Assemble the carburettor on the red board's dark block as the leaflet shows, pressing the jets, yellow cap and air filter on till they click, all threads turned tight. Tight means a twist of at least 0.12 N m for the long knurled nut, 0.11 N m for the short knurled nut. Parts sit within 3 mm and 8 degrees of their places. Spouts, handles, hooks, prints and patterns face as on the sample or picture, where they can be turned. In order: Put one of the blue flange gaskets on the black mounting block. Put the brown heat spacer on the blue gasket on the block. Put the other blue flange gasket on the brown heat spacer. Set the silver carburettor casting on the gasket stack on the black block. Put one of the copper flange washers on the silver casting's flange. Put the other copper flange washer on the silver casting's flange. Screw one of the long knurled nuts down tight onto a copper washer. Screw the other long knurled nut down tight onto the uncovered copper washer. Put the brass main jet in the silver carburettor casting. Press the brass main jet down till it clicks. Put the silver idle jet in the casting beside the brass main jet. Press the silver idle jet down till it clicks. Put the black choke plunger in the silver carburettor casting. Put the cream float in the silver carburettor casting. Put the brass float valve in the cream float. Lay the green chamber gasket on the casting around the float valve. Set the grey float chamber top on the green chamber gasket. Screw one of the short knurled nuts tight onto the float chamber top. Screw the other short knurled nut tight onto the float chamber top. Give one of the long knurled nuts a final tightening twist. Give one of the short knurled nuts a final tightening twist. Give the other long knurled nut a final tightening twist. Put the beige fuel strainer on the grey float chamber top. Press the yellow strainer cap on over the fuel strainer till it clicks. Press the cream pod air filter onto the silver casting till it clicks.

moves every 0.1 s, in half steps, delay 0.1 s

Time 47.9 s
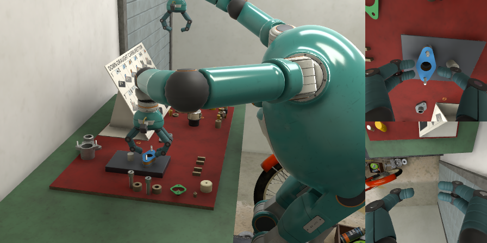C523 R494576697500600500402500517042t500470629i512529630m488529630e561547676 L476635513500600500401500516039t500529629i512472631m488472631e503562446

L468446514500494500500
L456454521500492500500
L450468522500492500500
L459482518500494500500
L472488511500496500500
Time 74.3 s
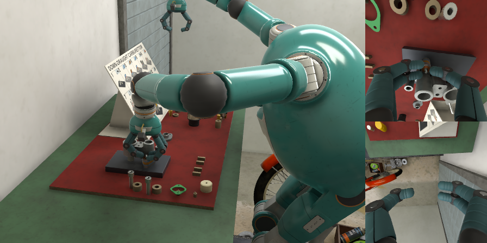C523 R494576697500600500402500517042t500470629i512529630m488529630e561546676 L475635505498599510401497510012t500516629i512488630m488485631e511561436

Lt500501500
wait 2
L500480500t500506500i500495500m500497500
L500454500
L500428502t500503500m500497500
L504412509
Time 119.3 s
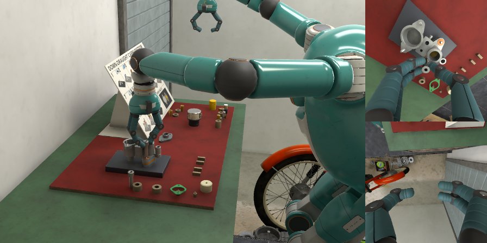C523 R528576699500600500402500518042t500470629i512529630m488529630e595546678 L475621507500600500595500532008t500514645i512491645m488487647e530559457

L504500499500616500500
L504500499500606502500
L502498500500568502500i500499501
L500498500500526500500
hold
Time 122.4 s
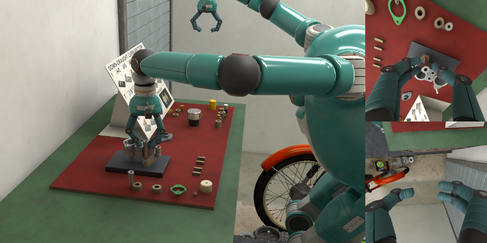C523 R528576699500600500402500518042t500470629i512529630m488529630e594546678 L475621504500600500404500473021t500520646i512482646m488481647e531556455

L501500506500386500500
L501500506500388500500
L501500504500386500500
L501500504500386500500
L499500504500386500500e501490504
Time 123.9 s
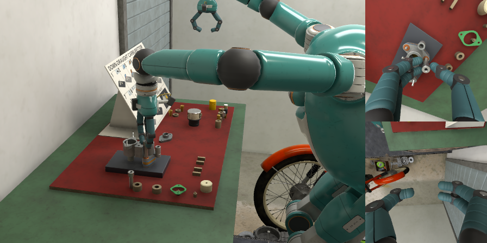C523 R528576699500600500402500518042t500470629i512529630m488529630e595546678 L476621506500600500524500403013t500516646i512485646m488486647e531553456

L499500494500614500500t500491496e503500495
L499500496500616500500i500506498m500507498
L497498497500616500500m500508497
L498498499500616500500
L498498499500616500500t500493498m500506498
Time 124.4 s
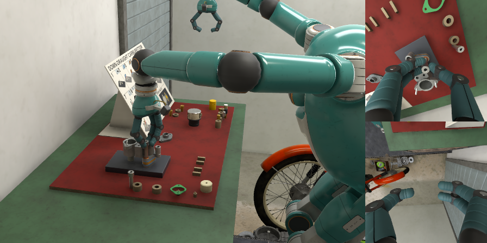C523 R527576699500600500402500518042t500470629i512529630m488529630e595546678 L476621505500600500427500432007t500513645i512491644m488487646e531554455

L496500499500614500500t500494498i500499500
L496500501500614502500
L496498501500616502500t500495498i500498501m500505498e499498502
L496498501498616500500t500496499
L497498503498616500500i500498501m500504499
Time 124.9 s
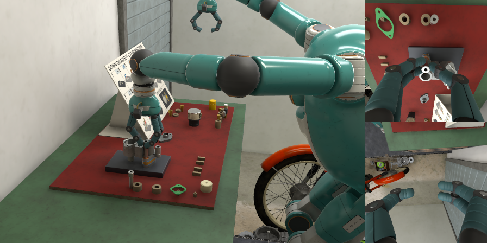C523 R527576699500600500402500518042t500470629i512529630m488529630e594546678 L474621505500600500405500532007t500514645i512491644m488487647e530556456

L499500502500616500500
L499500502500616500500t500497499
L499500504500616502500t500498499i500498501m500503499
L499500504500616502500m500502499
L501500504500616500500t500499499i500498501e500496502
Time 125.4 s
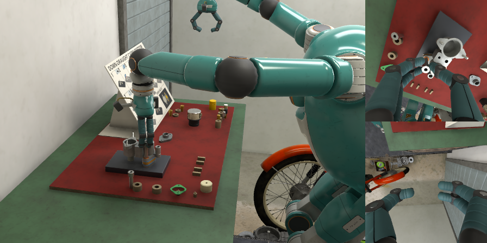C523 R528576699500600500402500518042t500470629i512529630m488529630e594546678 L474621506500600500484500599009t500514646i512489645m488487647e530558457

L501500504500616500500i500498500m500502499
L503500503500614500500t500498499i500499500
L505500503500616500500t500497499m500503499
L505500503500616500500t500496499i500501500m500504499
L504500501500616500500t500495498i500502499
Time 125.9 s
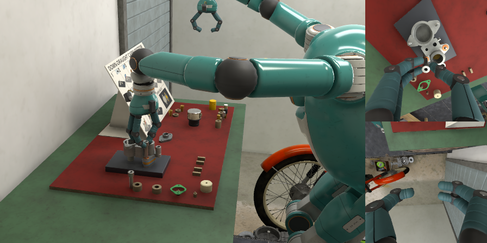C523 R528576699500600500402500518042t500470629i512529630m488529630e595546678 L474621507500600500580500560010t500515645i512487646m488486647e530559457

L504500499500614502500m500505498
L504498499500614502500t500495498i500502499m500506498
L504498499500608500500e501496498
L502500500500568500500t500494498i500502500
L500498500500524500500m500506498
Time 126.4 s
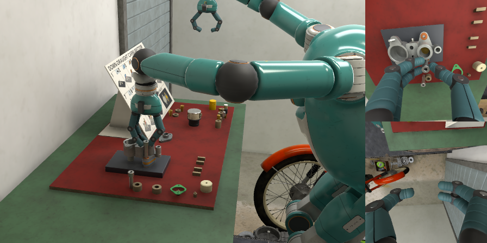C523 R528576699500600500402500518042t500470629i512529630m488529630e594546678 L476621507500600500592500460008t500514645i512489645m488487647e530559456

hold
Lt500495498
Lt500496498i500499500m500505498
Lt500497499m500504498
Lt500498499m500502499
L500500500500496500500t500499500i500501500m500500501
L498500500500488500500t500501500i500499500m500498500
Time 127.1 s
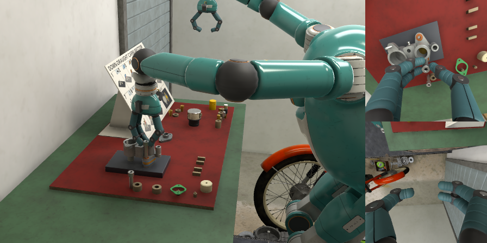C523 R528576699500600500402500518042t500470629i512529630m488529630e594546678 L476621507500600500587500451009t500515645i512490645m488487647e530559456

L498500500500476500500t500503500i500497500m500497500
L498500500500448500500t500504499i500496500m500496499
L496500501500414500500i500496500m500496500
L496500501500394500500t500502500i500496501
L496500499500388500500i500496501
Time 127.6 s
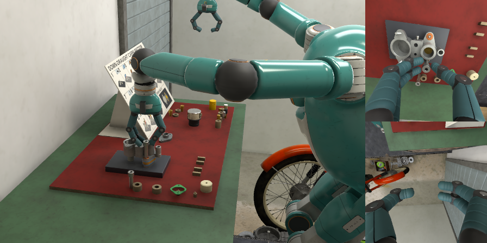C523 R528576699500600500402500518042t500470629i512529630m488529630e594546678 L475621507500600500600500499017t500519645i512486645m488482647e530559456

L496500499500386498500
L495500497500386498500i500497501e499492504
L497500497500386500500
L499498496500386500500
L499500496500386500500
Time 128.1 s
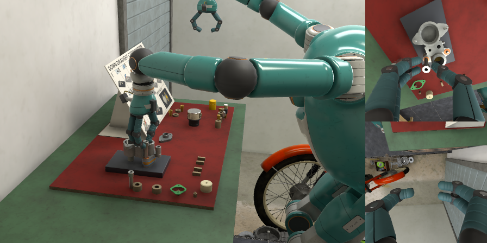C523 R528576699500600500402500518042t500470629i512529630m488529630e594546678 L474621506500600500549500587020t500519645i512482647m488482647e529558457

L499500494500386500500
L500500494500386500500
L501500496500386500500e503490497
L501500498500386500500
L503500497500386500500
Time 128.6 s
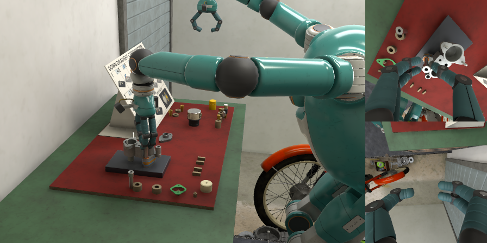C523 R528576699500600500402500518042t500470629i512529630m488529630e594546678 L474621505500600500447500585020t500519645i512482647m488482647e530557457

L505502497500386500500
L503500497502386500500
L504498499502386500500e500490500
L504500501500386498500
L504500501500386498500
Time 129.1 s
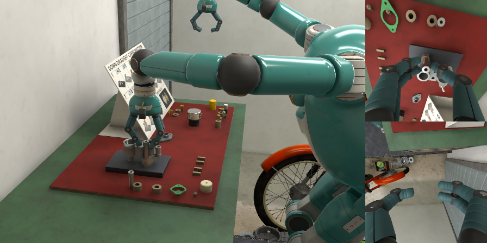C523 R528576699500600500402500518042t500470629i512529630m488529630e594546678 L475621504500600500400500495020t500519645i512482647m488482647e531556455

L504500501500386500500
L505500503500386500500
L503500503500386500500
L501500504500386500500e498488507
L501500506500386500500
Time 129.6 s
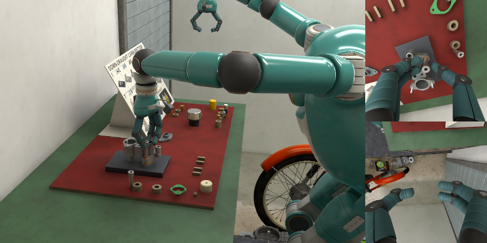C523 R528576699500600500402500518042t500470629i512529630m488529630e594546678 L476621505500600500456500410020t500519645i512482647m488482647e531555455

L501500506502386500500
L501500504502386500500
L499500502500410498500
L499500502500456498500
L500500500
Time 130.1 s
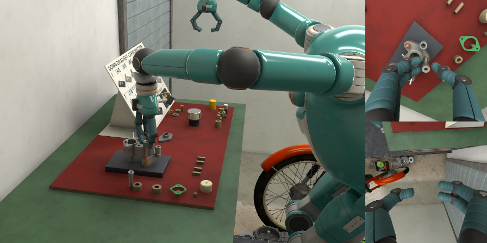C523 R528576699500600500402500518042t500470629i512529630m488529630e594546678 L476621506500600500546500411020t500519645i512482647m488482647e531553457

hold
hold
L500500500500512500500t500495500i500505500m500506500
L500500500500528500500
L501500498500564502500
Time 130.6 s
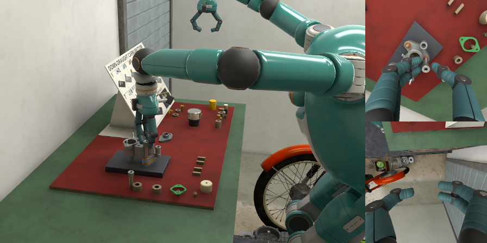C523 R528576699500600500402500518042t500470629i512529630m488529630e594546678 L476621506500600500541500409016t500517645i512484647m488483647e530553457

L501500496500596502500t500494498i500505498m500505498
L499500494500612500500t500490496i500507497m500507497e501500498
L499500496500616500500t500492496
L497500497500614500500t500493498m500507498
L497500497500616500500t500494498i500502500
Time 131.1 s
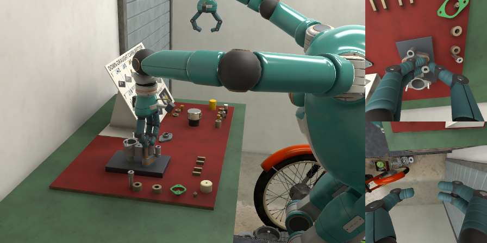C523 R528576699500600500402500518042t500470629i512529630m488529630e594546678 L476621505500600500452500412006t500513644i512492644m488487646e531554456

L498498499500616502500t500495499
L498498499500616502500t500496498i500499501m500505498
L496500499498616500500t500497499i500498501m500504499
L496500501498614500500t500498499i500497501m500503499e499498504
L496500501500616500500t500499499i500497501m500502499
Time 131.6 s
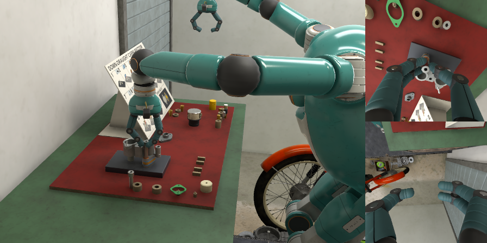C523 R528576699500600500402500518042t500470629i512529630m488529630e594546678 L475621504500600500400500501006t500513645i512492645m488487647e531556456

L496500501500616500500t500499500i500497501
L497500503500616502500t500499500m500501499
L497500503500616502500t500498499m500502499
L497500505500616500500
L499500504500614500500t500497499m500503499
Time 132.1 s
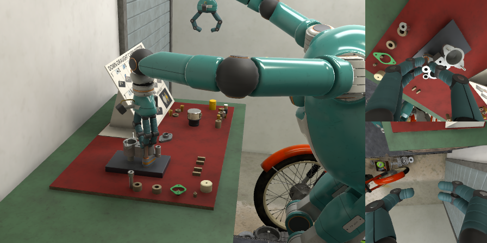C523 R528576699500600500402500518042t500470629i512529630m488529630e594546678 L474621505500600500454500589009t500514645i512489646m488487646e530557456

L499500504500616500500t500497499i500501500m500504499e499496504
L501500504500616502500t500495499i500502500m500505499
L501498504500614502500i500502499
L503500503500616500500t500496499
L503500503498616500500t500497499m500503499
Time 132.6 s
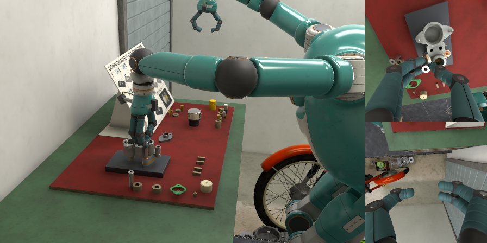C523 R528576699500600500402500518042t500470629i512529630m488529630e595546678 L474621506500600500556500583007t500514645i512491645m488487647e530558457

L504500501500614500500t500498499i500499501
L504500501500614500500t500499499i500498501m500502499
L504500499500616502500
L504500499500616502500
L504500499500608500500t500499500i500499501m500501500e501496498
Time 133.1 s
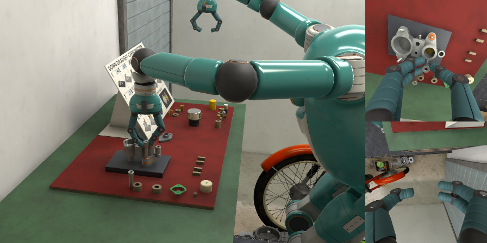C523 R528576699500600500402500518042t500470629i512529630m488529630e594546678 L475621507499600500599501489009t500515645i512490646m488487647e530560457

L502500500500566500500i500499500
L500498500500524500500t500498499m500502499
Lt500498499
L500500500
Lt500499500m500501500
L500500500500498500500
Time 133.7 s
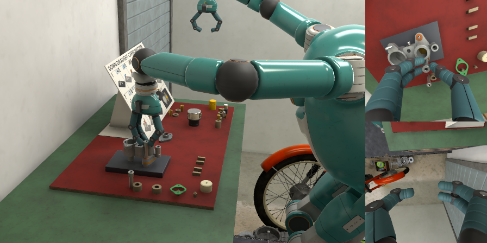C523 R528576699500600500402500518042t500470629i512529630m488529630e595546678 L476621507500600500587500450009t500515645i512489646m488487647e530559456

L500500500500494500500t500501500i500499500m500499500
L498500500500480500500t500502500i500498500m500498500
L498500500500464500500t500504500i500496500m500496500
L498500500500432500500t500504500i500496500m500496500
L496500501500402500500i500496500m500496500
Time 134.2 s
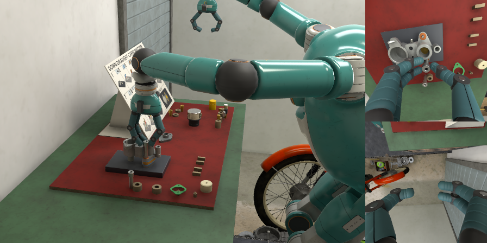C523 R528576699500600500402500518042t500470629i512529630m488529630e595546678 L475621507500600500595500470014t500517646i512486646m488484647e530559456

L496500499500390498500i500497501
L496500499500386498500i500497501
L496500499500386500500e500492502
L495500497500386500500
L497500495500386500500
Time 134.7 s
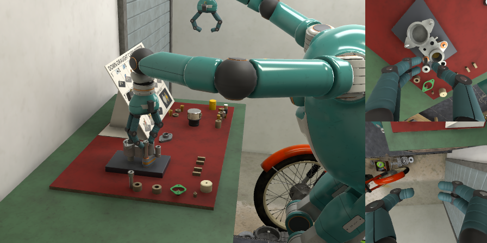C523 R528576699500600500402500518042t500470629i512529630m488529630e595546678 L474621507500600500574500567020t500520646i512482647m488481647e529559457

L499500496500388500500
L499500496500386500500
L499500496500386500500
L501500496500386500500e505490495
L503500495500386500500
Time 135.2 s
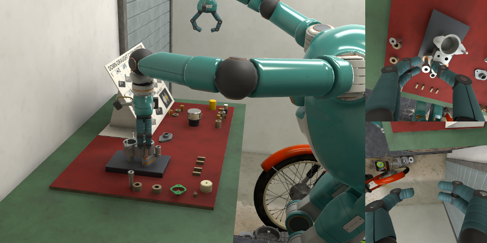C523 R528576699500600500402500518042t500470629i512529630m488529630e595546678 L474621505500600500477500597020t500520646i512482647m488481647e530558457

L503500495500386500500
L503500497500386500500
L503500497500384500500
L504500499500386500500e503490497
L504500501502386500500
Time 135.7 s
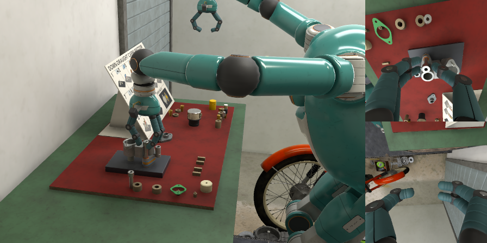C523 R528576699500600500402500518042t500470629i512529630m488529630e595546678 L475621504500600500404500526020t500520646i512482647m488481647e530557456

L504498501502386500500
L504500501500386498500
L504500501500386498500
L505500503500386500500e500488502
L503500503500386500500
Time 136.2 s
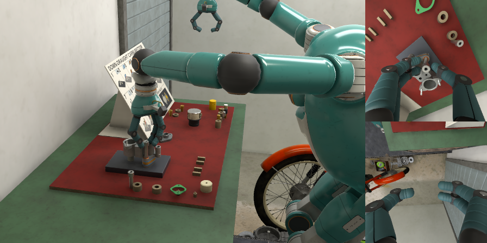C523 R528576699500600500402500518042t500470629i512529630m488529630e595546678 L476621505500600500430500429020t500520646i512482647m488481647e531555456

L501500504500386500500
L501502504502386500500
L500500506502386500500
L499500504500394498500
L499500502500434500500
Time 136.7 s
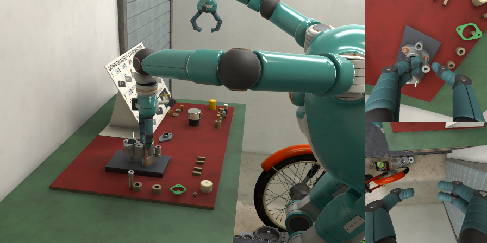C523 R528576699500600500402500518042t500470629i512529630m488529630e594546678 L476621506500600500529500404020t500520646i512482647m488481647e531553456

L500500500500476500500
hold
L500500500
L500500500500502500500t500496500i500505500m500505500
L500500500500512500500t500495500m500506500
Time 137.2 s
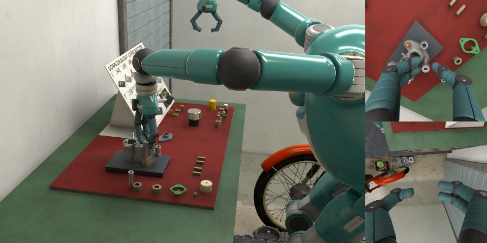C523 R528576699500600500402500518042t500470629i512529630m488529630e595546678 L476621506500600500547500412020t500520646i512482647m488482647e531553457

L500500500500526500500t500495500
L500500498500558500500t500493498i500506498m500506498
L501500496500588500500t500491496i500508497m500507497e501498498
L501500496500602502500t500493497i500506498m500505498
L499498496500606502500t500495498i500503499
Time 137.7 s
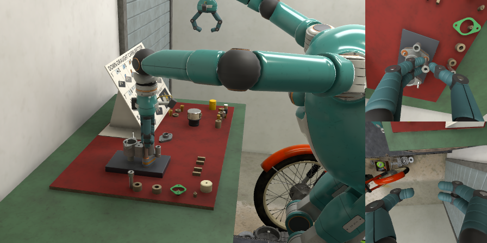C523 R528576699500600500402500518042t500470629i512529630m488529630e595546678 L476621505500600500497500400007t500513645i512491645m488487646e531553456

L497498497500606500500t500496499
L497500497500604500500t500497499i500499501m500504499
L498498499500604500500i500498501
L498498499498606500500t500498499m500503499
L496500499500606502500i500498501e497502503
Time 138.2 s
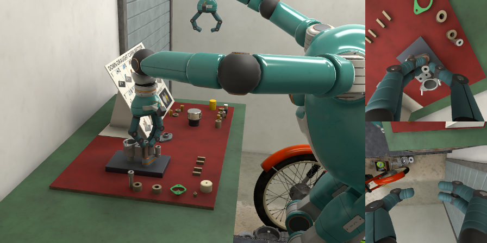C523 R528576699500600500402500518042t500470629i512529630m488529630e595546678 L476621505500600500415500447007t500514645i512492645m488487647e531555455

L496500499500606502500t500499500i500498501m500502499
L496498499500604500500
L496498501500604500500
L497500503500606500500i500499500m500502499
L497500503500606502500t500499500m500501500
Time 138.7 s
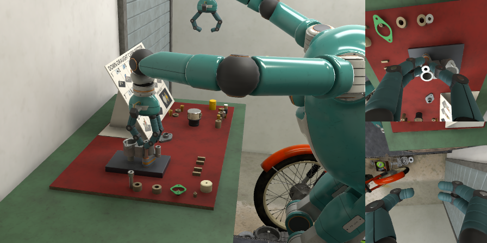C523 R528576699500600500402500518042t500470629i512529630m488529630e594546678 L474621505500600500409500542008t500514645i512490646m488487647e530557456

L497500503500606502500i500499500e497498505
L499500502498598500500i500499500
L500500502498562500500
L500500500500522500500t500500499
hold
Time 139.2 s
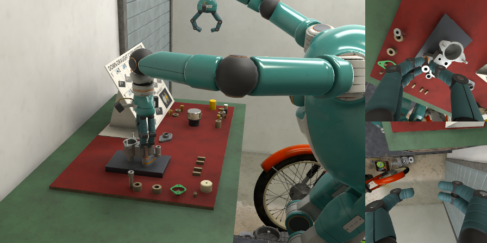C523 R528576699500600500402500518042t500470629i512529630m488529630e595546678 L474621505500600500464500593009t500514646i512489646m488487647e530557457

hold
L500500500500498500500t500499500
L500500500500494500500t500499500
L500500498500480500500t500501500i500499500m500499500
L501500498500466500500t500502500i500498500m500497500
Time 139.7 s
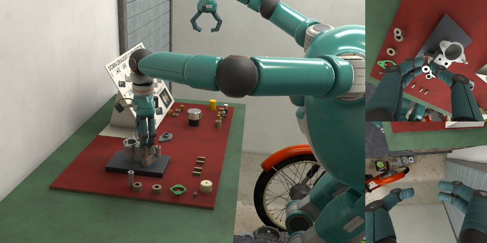C523 R528576699500600500402500518042t500470629i512529630m488529630e594546678 L474621505500600500460500592010t500515645i512488646m488487647e530557457

L501500498500446500500t500504500i500496500m500496500
L502502500500436500500t500504500i500495500m500495500
L502502500500456500500
L500500500500484500500t500501500i500497500
L500500500i500498500
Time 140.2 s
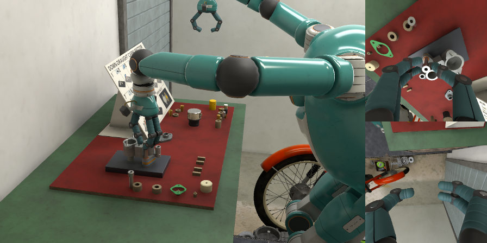C523 R528576699500600500402500518042t500470629i512529630m488529630e594546678 L474621505500600500426500568019t500520645i512484646m488482647e530557456

hold
Lt500496500i500503501m500505500
Lt500495500m500506500
Lt500495500i500504500
Lt500495500i500506500m500506500
Lt500499500i500506500m500506500
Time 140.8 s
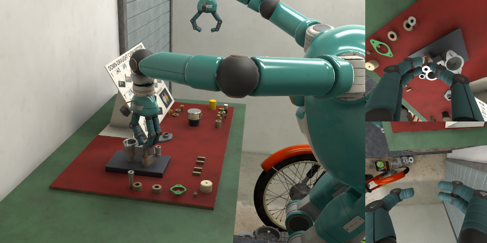C523 R528576699500600500402500518042t500470629i512529630m488529630e594546678 L474621505500600500426500567012t500515646i512486647m488486647e530557456

Lm500501500
Li500506500m500501499
Li500506500
Lt500489496i500507497m500511496
Lt500481491i500512493m500518493
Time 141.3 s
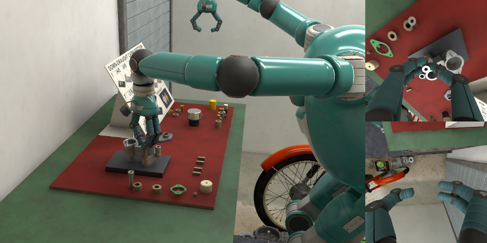C523 R528576699500600500402500518042t500470629i512529630m488529630e594546678 L474621505500600500426500567008t500515646i512494647m488486647e530557456

Lt500474486i500516490m500524489
Lt500476487i500512493
hold
Lt500478488i500504498m500524489
hold
L501498498500502500500
L501498498500510500500
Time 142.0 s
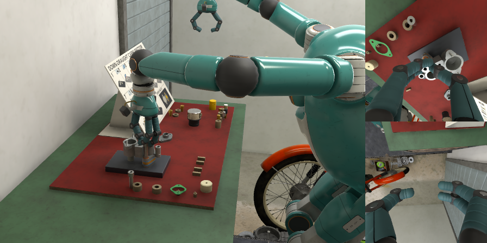C523 R528576699500600500402500518042t500470629i512529630m488529630e594546678 L474621505500600500426500568000t500512645i512505640m488488647e530557456

L501498498500522500500
L500498498500536500500
L500498500500546500500
L500498500500550500500
L500498500500552500500
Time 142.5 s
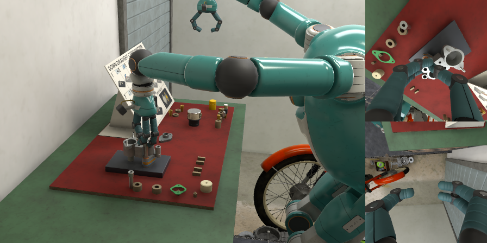C523 R527576699500600500402500518042t500470629i512529630m488529630e594546678 L474621505500600500445500584000t500511645i512505640m488488647e530558457

L502498500500552502500
L502498500500552502500
L500498500500552500500e502494500
L500498500500552500500
L502498500500552500500
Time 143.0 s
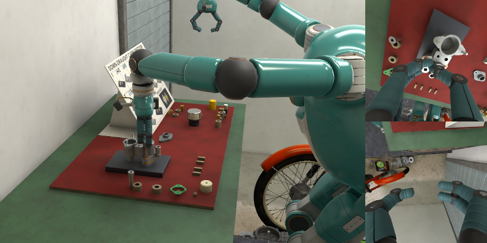C523 R527576699500600500402500518042t500470629i512529630m488529630e594546678 L474622506500600500490500599000t500511645i512505640m488488647e530558457

L502498500500552500500
L500498500500552500500
L500498500500550502500
L501498498500538502500
L501498498500524500500
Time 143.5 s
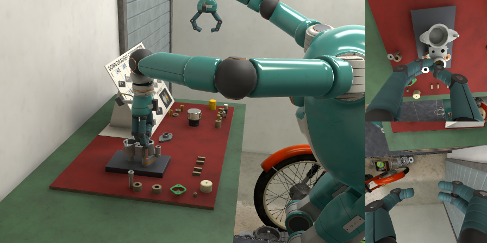C523 R528576699500600500402500518042t500470629i512529630m488529630e594546678 L474621506500600500536500593000t500511644i512505640m488488647e529558457

L500500498500518500500
L500500498500518500500
L500500498500518500500
L500500498500518500500
L500500498500518500500
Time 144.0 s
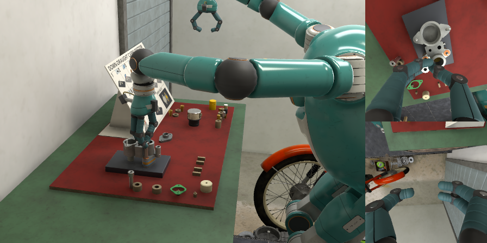C523 R528576699500600500402500518042t500470629i512529630m488529630e594546678 L474621507500600500554500584000t500511644i512505640m488488647e529559457

L500498498500518500500
L500498498500518500500
L500500498500518500500
L500500498500518500500
L500498498500520500500
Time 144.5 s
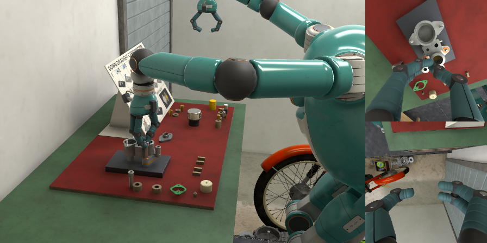C523 R528576699500600500402500518042t500470629i512529630m488529630e594546678 L474621507500600500566500575000t500511644i512505640m488488647e529559457

L500498498500532500500
L500500498500542502500
L500498498500536502500t500479489m500525488
L500498498500524500500
L500500498500518500500
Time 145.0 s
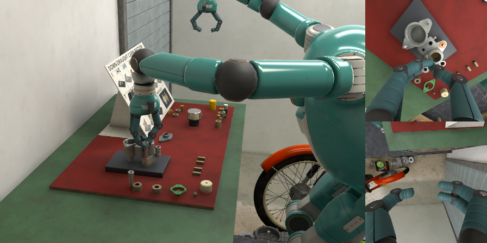C523 R528576699500600500402500518042t500470629i512529630m488529630e594546678 L475621507500600500584500554000t500511644i512505640m488488647e530559457

L500500498500518500500
L500498498500518500500
L498498499500518500500
L500500500500494500500
hold
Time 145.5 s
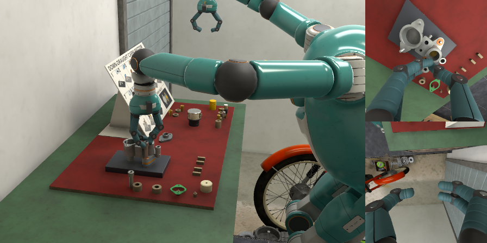C523 R528576699500600500402500518042t500470629i512529630m488529630e594546678 L475621507500600500592500539000t500511644i512505640m488488647e530560457

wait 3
Lt500488495i500502499m500514494
Lt500499500i500501500m500502500
Lt500501500i500499500m500499500
Lt500503500i500497500m500498500
Lt500504499i500496500m500497499
Lt500507500i500487502m500494499
Lt500509500i500483504m500494499
